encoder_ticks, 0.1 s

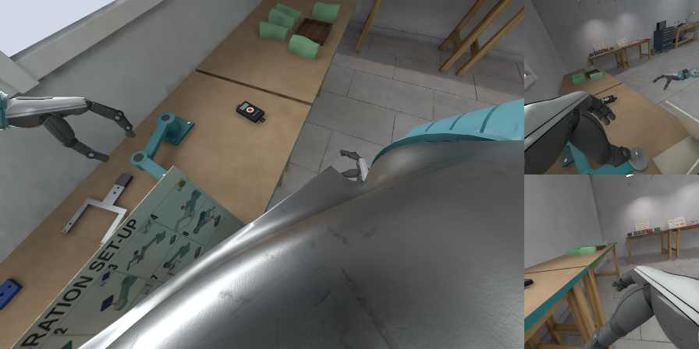R joints -54 14 22 107 55 13 41, 209 -463 10, 79 21 -58, 34 -93 12, 96, tips 15 -12 123, 21 106 124, 4 106 125. L joints 66 28 -43 84 96 -87 -11, 478 85 278, -39 -22 -89, -42 91 -4, 56, tips 15 -12 124, 21 -82 126, 4 -82 125. Torso joints 349. Base. Head -36 63. Camera 105 -37 585, 37 -26 -89, -59 -81 0
1431,2209,2298,3265,2676,2197,2517,96,15,-12,123,21,106,124,4,106,125,2802,2368,1560,3006,3135,1056,1923,56,15,-12,124,21,-82,126,4,-82,125,349,0,0,2048,1639,2767

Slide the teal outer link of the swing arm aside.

1430,2209,2297,3265,2676,2198,2517,96,15,-12,123,21,106,124,4,106,125,2762,2349,1533,2972,3085,1092,1840,56,15,-11,124,21,-82,126,4,-81,125,349,0,0,2048,1639,2767
